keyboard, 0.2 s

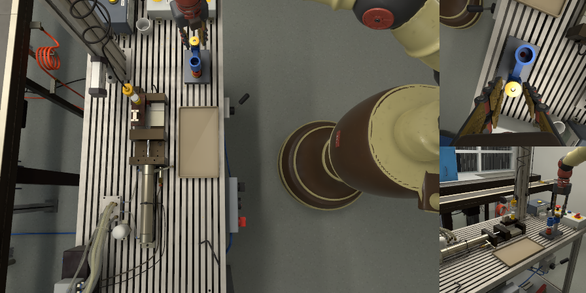R -79 849 477, 0 100 0, -92 0 -39, 38. Camera 985, 0 99 15, 100 0 0

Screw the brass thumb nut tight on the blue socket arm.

> q22 x38
